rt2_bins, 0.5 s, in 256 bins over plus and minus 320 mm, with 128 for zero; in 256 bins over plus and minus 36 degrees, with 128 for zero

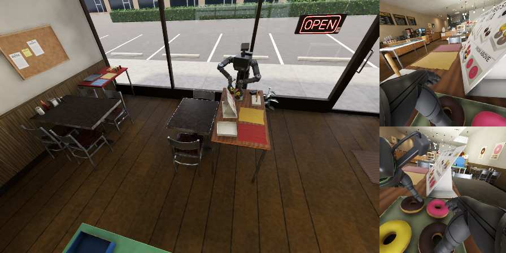R 592 102 79, 6 53 -84, 100 0 7, 81, tips 13 -19 99, 18 97 100, 3 97 101, -11 98 97, -24 95 80. L 674 241 80, 49 -21 -84, -50 -87 -7, 81, tips 13 19 99, 18 -98 100, 3 -98 101, -10 -98 97, -24 -95 80. Base. Camera 2808 1018 1401, -57 -48 -67, -60 80 -6

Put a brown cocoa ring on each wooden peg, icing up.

0 128 129 121 128 128 128 0 128 128 128 128 128 128 128 128 128 128 128 128 128 128 128 128 129 121 128 128 128 0 128 128 128 128 128 128 128 128 128 128 128 128 128 128 128 128 128 128
